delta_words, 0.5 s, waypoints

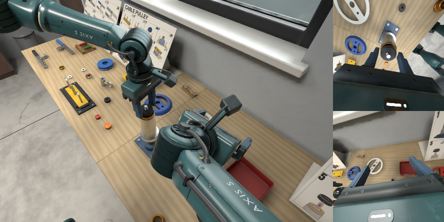R 121 362 266, 55 57 61, 74 2 -68, 110. L -75 432 397, -1 100 0, -58 -1 -82, 51. Base. Camera 654, -2 75 66, 100 3 0

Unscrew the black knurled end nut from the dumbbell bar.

R right 0 tipaway 0 L down 1 cw 63 B500500500
